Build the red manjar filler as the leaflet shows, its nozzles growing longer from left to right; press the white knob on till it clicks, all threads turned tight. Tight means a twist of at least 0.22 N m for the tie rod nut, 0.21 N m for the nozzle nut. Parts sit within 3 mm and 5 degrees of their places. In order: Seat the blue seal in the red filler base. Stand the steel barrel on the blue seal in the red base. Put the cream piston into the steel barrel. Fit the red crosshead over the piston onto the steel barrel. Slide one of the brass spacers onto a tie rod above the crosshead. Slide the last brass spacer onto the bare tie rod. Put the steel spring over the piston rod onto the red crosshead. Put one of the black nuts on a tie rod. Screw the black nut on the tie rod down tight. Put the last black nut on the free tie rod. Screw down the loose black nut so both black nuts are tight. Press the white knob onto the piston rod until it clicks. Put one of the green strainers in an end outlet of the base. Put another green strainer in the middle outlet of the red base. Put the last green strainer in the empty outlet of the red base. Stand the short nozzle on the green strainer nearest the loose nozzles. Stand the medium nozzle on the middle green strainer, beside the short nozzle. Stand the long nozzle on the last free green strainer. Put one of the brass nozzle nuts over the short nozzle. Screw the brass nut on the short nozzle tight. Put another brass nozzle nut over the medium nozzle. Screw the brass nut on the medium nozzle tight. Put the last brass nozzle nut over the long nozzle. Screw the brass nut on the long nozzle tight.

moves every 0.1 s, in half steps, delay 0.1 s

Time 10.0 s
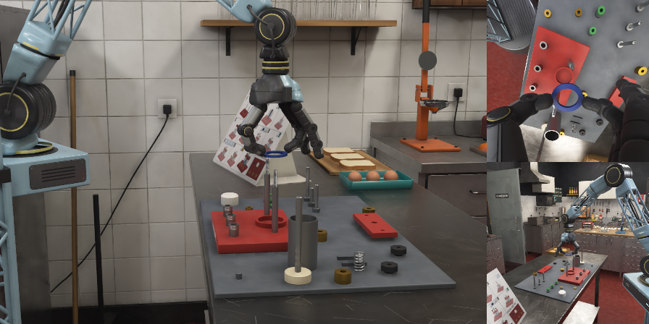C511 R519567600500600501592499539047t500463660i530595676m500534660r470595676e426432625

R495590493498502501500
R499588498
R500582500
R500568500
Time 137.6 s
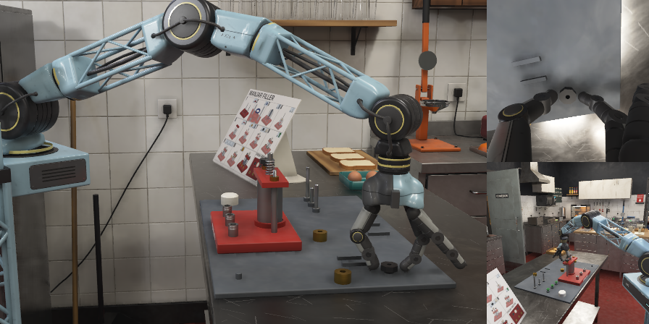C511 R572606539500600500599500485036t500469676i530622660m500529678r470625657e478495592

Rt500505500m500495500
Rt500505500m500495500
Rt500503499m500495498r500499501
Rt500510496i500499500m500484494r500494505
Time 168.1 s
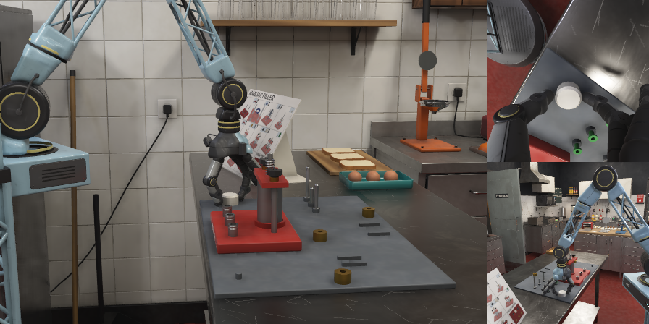C511 R493607665500600500578500563050t500463676i530624657m500536678r470624657e435438649

Rt500505500m500496500
Rt500505500m500500501
Rt500506498i500499501m500491498
Rt500518494i500494505m500471490r500496503
Rt500529489i500493506m500454480r500493506
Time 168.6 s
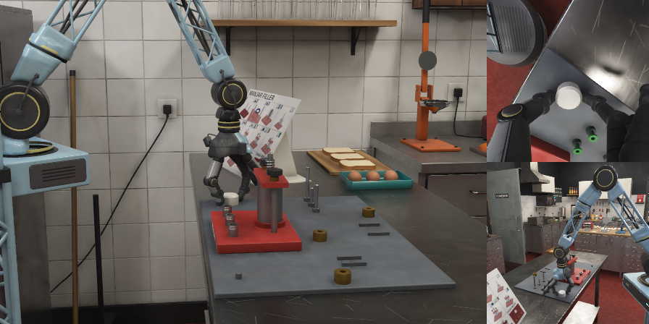C511 R493607665500600500578500563043t500467676i530624657m500534678r470624657e435438649

R500494500t500531487i500492506m500452477r500493506
R500480500t500532487i500492506m500451477r500492506
R500464500i500492506r500492506
R499452498i500492505r500492506
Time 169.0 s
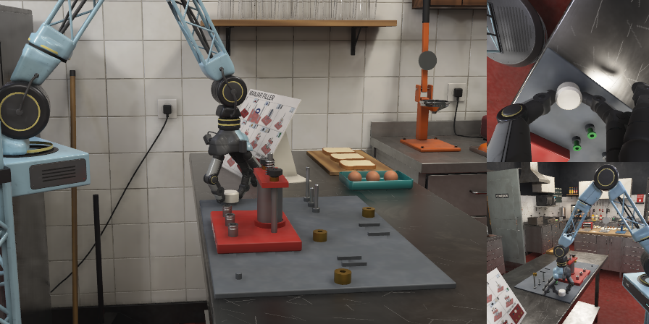C511 R493604665500600500578500563040t500469675i530615665m500532677r470615665e434437649

R506440481500492500500i500492505r500492505
R517434452500480500500i500492505r500492505
R528430427501472502500i500492505r500495503
R531432417501470502500i500492505r500494503
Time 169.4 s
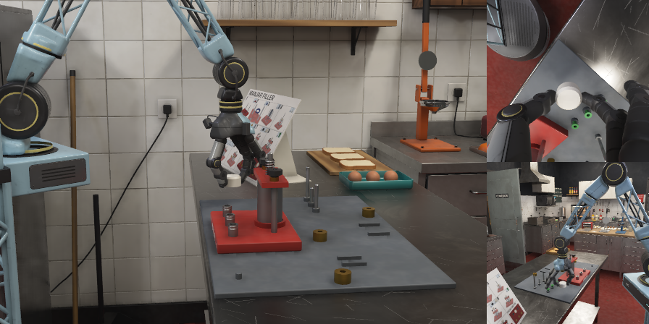C511 R496591658501600500571499570040t500469675i530605671m500532677r470606671e425432644

R530432416498470501500i500492504
R530432416498468501500
R531432417498468501500r500495502
R531434417500468500500i500497501r500495502
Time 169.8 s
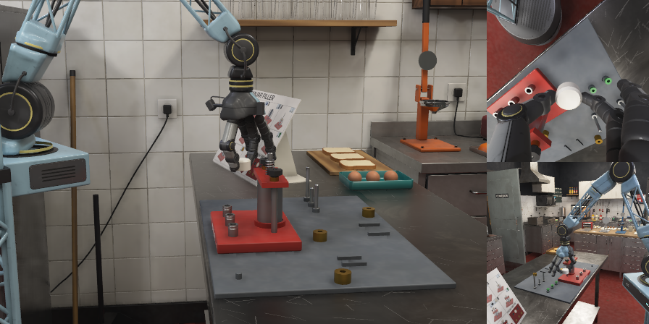C511 R502576640500600500553500585040t500469675i530597675m500532677r470601674e419428633

R531432417500468500500
R530432416498470501500r500497501
R533434417498470501500
R531434417498468501500
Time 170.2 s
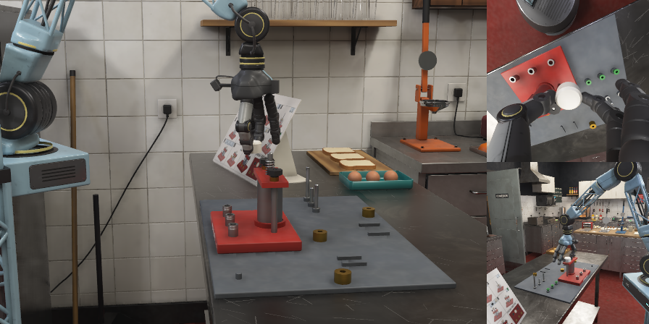C511 R508562623500600500532500595040t500469675i530594676m500532677r470596676e414426627

R531432417500468500500
R531432417500468500500
R527460425498472501500
R520506442498478501500
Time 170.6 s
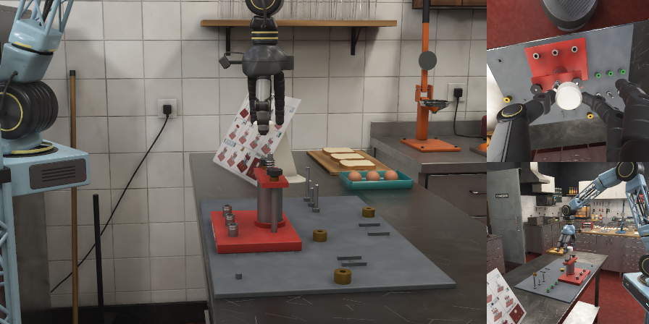C511 R515548605500600501508499600040t500469675i530594676m500532677r470595676e413426621

R515538465498488501500
R508542487
R499528498499498498500
hold
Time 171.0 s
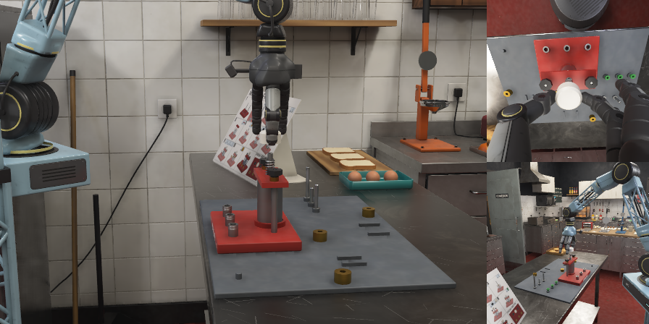C511 R518554598499600500500500600040t500469675i530594676m500532677r470595676e418429618

hold
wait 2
R500500500
hold
hold
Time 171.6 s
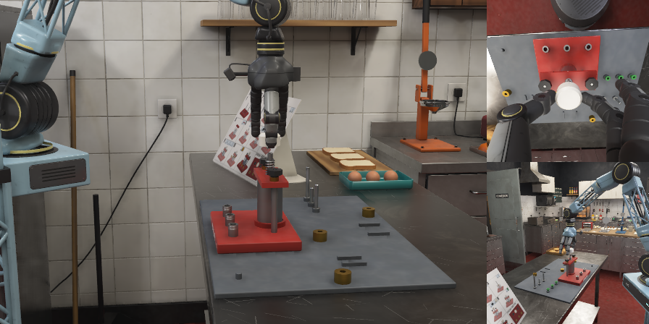C511 R517555599500600500500500600040t500469675i530594676m500532677r470595676e418429617

hold
R500508500
R503516501
R503520501
R500518500
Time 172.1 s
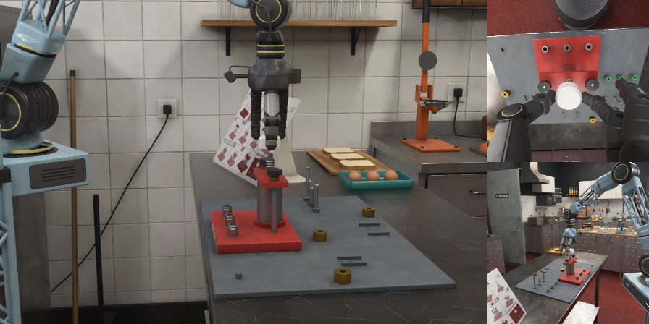C511 R517557599500600500500500600040t500469675i530594676m500532677r470595676e419429617

R498516501
R500514500
R500514500
R500514500
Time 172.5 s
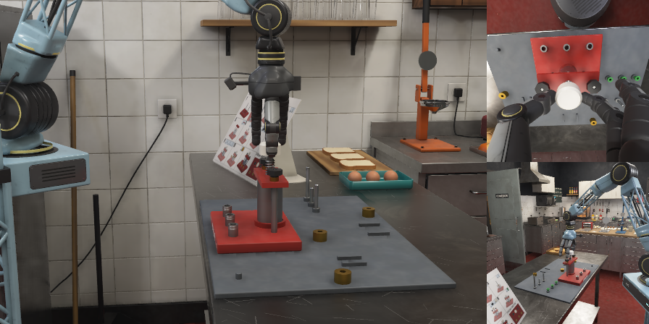C511 R518560599500600500500500600040t500469675i530594676m500532677r470595676e421430617

R500514500
R500514500
R500520500
R500526500
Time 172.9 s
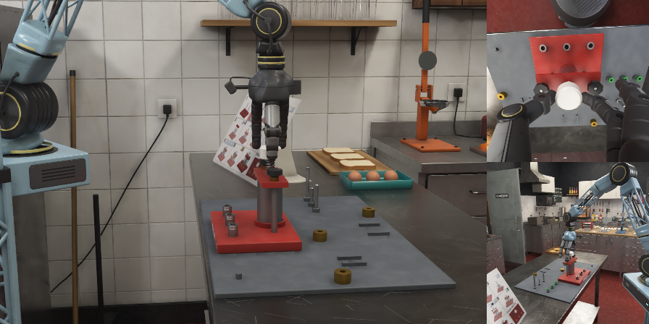C511 R518562599500600500500500600040t500469675i530594676m500532677r470595676e422430617

R498528501
R498532501
hold
hold
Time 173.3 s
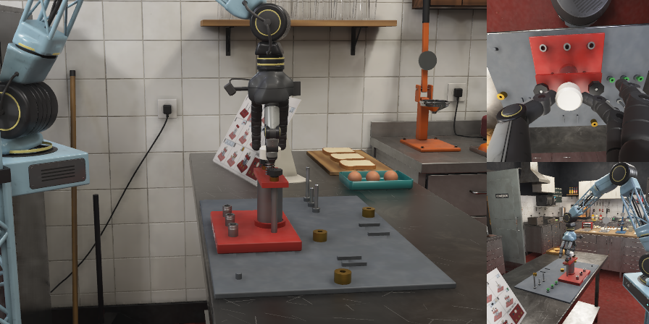C511 R518563598501600500500500600040t500469674i530594676m500532677r470595676e422431616

R499522503
R501514502
R501506502
R501500502
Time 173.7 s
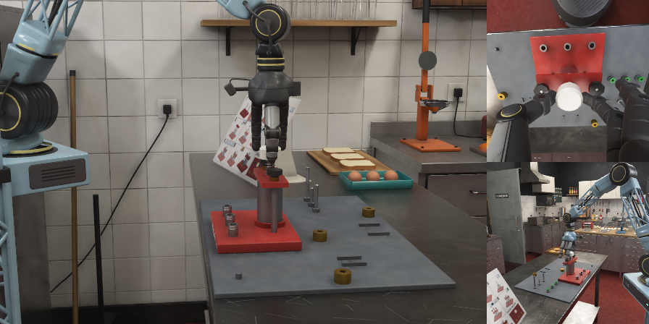C511 R518563598501600499500501600039t500470674i530594676m500532677r470595676e422431617

R500500500
hold
hold
hold
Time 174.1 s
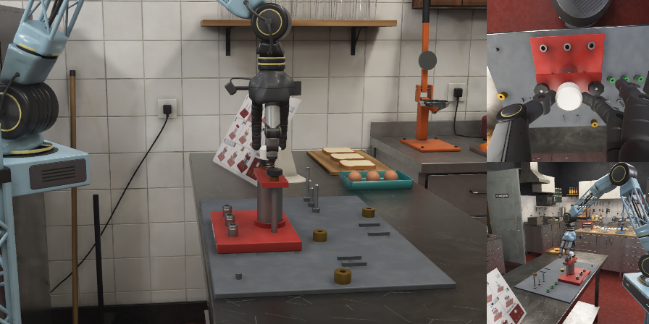C511 R518563598500600500500500600040t500469674i530594676m500532677r470595676e422431617

Rt500516495m500474492
Rt500501500m500499500
Rt500499500m500500501
Rm500499500
Rt500499500m500499500
Rt500499500m500500499
Rt500495500i500502499m500504499r500502499
Rt500489501i500515492m500509500r500514493
Rt500488501i500520489m500509500r500520489
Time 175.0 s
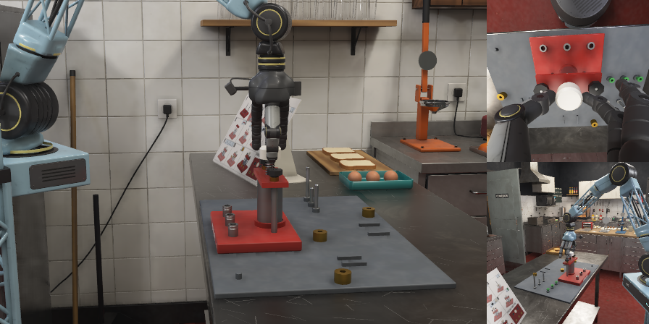C511 R518563598500600500500500600047t500466675i530594676m500536678r470595676e422431616

Rt500492501i500518490m500505501
Ri500515490m500501500r500515489
Ri500512491r500512491
Rm500499500
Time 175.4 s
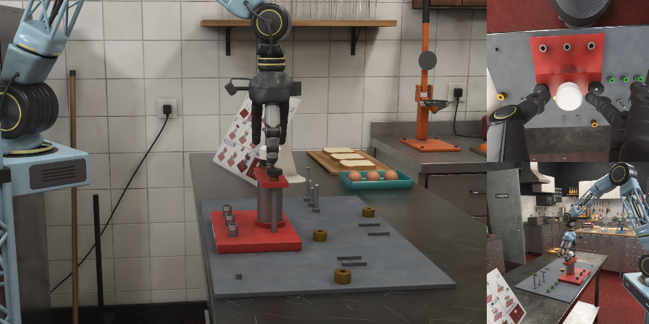C511 R518563598500600500500500600064t500456676i530616665m500543678r470615665e422431616

Ri500505495r500505496
R500494500
R500488500
R500478500r500502498
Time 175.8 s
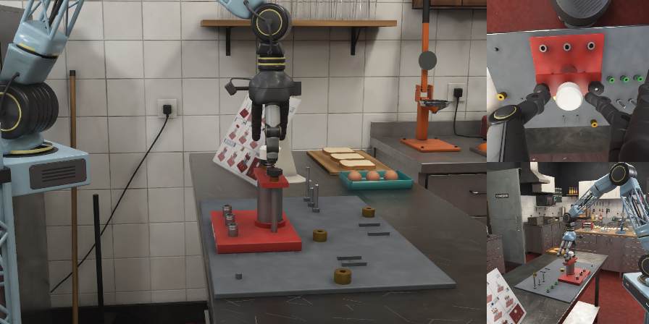C511 R518563598500600500500500600064t500456676i530623658m500543678r470623658e422430616

R498466501
R500464500
R500470500r500503497
R500484500
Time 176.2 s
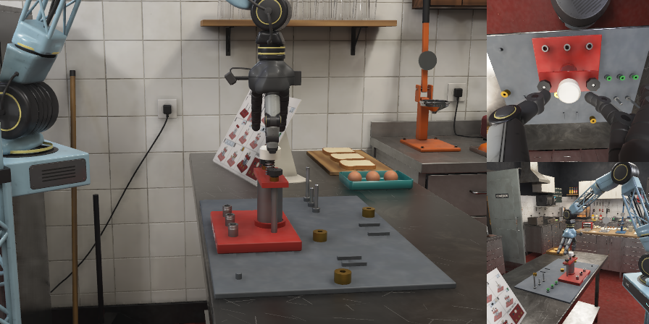C511 R518556598500600500500500600064t500456676i530624657m500542678r470622659e419429617

R500494500
hold
hold
hold
Rt500497501m500502501
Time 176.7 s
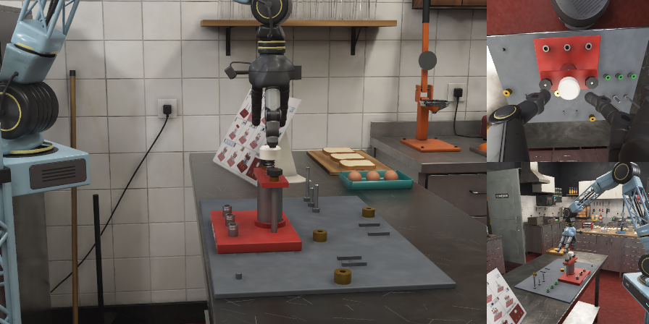C511 R518554598500600500500500600064t500456676i530624657m500542678r470622659e418429617

Rt500486504m500514503
Rt500468504m500531503
Rt500458500m500539500
Rt500467498m500535497
hold
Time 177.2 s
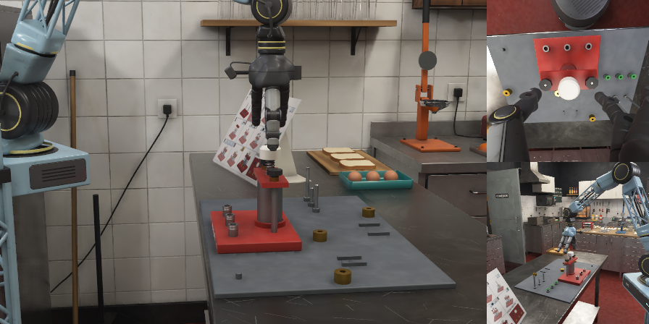C511 R518554598500600500500500600116t500430680i530624657m500570682r470622659e418429618

Rt500489497
hold
hold
R500488500t500501499m500497500r500503498
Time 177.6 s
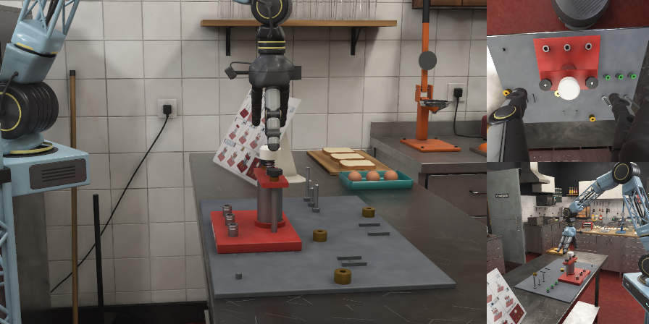C511 R518554598500600500500500600152t500409677i530624657m500590678r470622659e418429618

R499474504t500506500m500493500
R500458519500492500500t500509500m500490500
R503454539500480500500t500510499m500490499
R506482566500466500500t500510499m500490499
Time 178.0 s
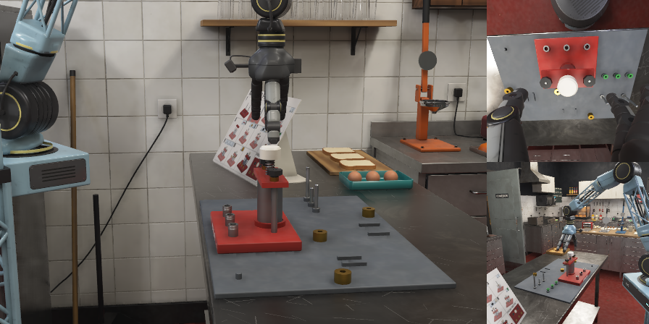C511 R518549600500600500497500600146t500414677i530624657m500583679r470624657e416428618

R507518588500456500500t500508499m500490499
R507540601498450501500t500507500m500490500
R507542599498450501500t500506500m500489500
R506544597500450500500t500507500m500489500
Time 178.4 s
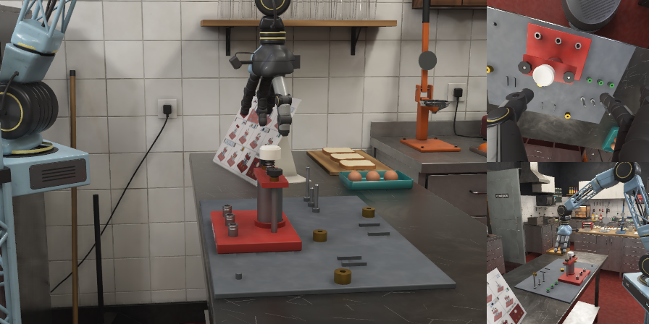C511 R519550617500600500468500595123t500424676i530624657m500570678r470625657e416428622

R508548590502454499500t500507500m500488500
R506562578502460499500t500508499m500488500
R503572563502468499500t500508499m500488500
R502582544500478500500t500509500m500488498
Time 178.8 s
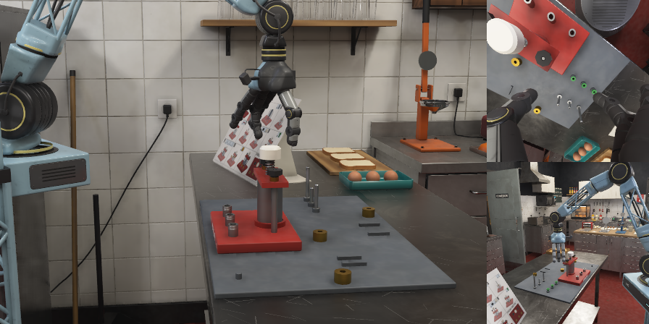C511 R521561636500600499438500578102t500432676i530624657m500557678r470625657e423430624

R502588525500488500500t500509500m500488493
R501590510502494499500t500509500m500488488
R499588504t500510500m500489485
R500584500t500510500m500490489
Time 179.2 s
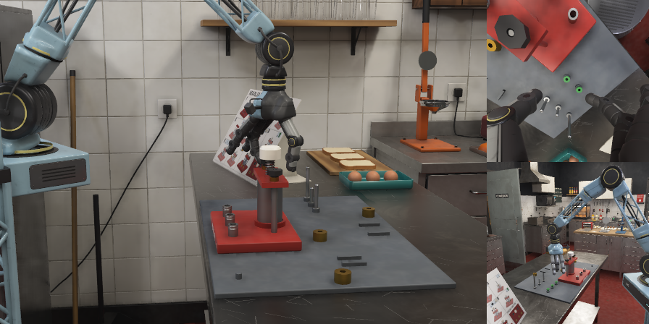C511 R521580642499600500429500571076t500441676i530624657m500541671r470625657e434436625

R500578500t500510497m500491494
R499560498t500510492m500491498
R499538498t500511487m500494499
R500516500t500511485m500495500
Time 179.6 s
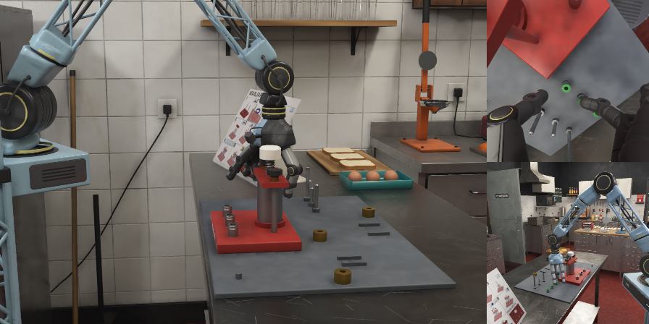C511 R521596642500600500429500571053t500453673i530624657m500529661r470625657e443443625

Rt500511489m500498500
Rt500509494
Rt500507498
Rt500506500
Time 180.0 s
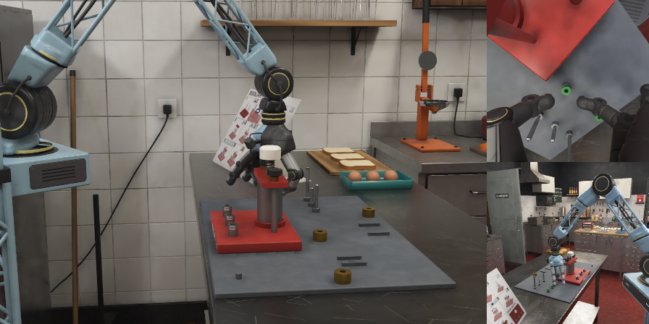C511 R521598642500600500429500571035t500467658i530624657m500525660r470625657e445444625

Rt500495503m500497499
R500502500t500503501m500499500
R500510500t500503500
R500520500m500501500
